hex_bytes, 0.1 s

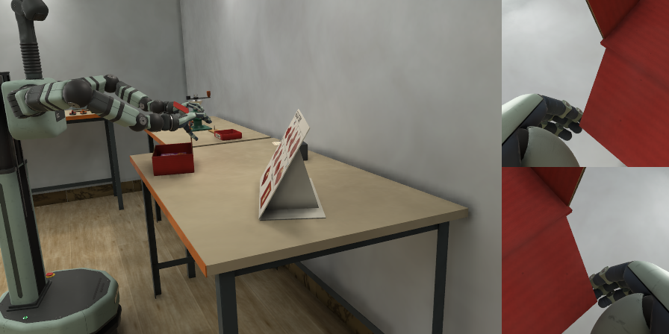R -209 282 1756, 63 69 36, 57 -72 39, 70, tips 13 -2 105, 18 81 105, 3 80 105, -10 81 102. L -275 284 2130, 71 69 -13, -66 72 20, 70, tips 13 2 104, 18 -80 106, 4 -80 105, -11 -81 102. Base. Camera 470, -1 25 97, 100 5 0

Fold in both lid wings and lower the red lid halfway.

82981F8278008008002308008008008008008008008008008008008008427E082380080080023F800800800800800800800800800800800800800800800
